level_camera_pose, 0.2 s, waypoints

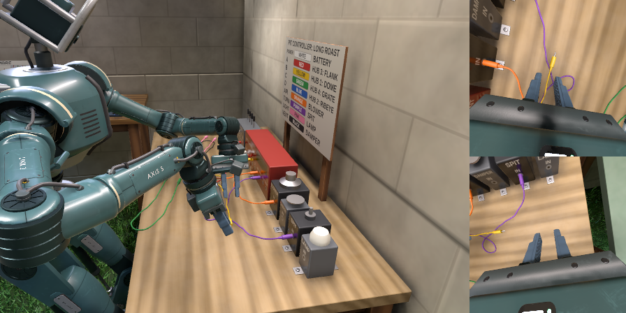R -16 441 615, 40 91 8, 19 0 -98, 26. L -6 500 862, 7 91 -40, -99 0 -17, 26. Base. Camera 579, 0 40 92, 100 -1 0
R496610404540591508519500402026 L499625465507591460401500483026 B500500500

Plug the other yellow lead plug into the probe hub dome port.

L497629457505591459400501491026
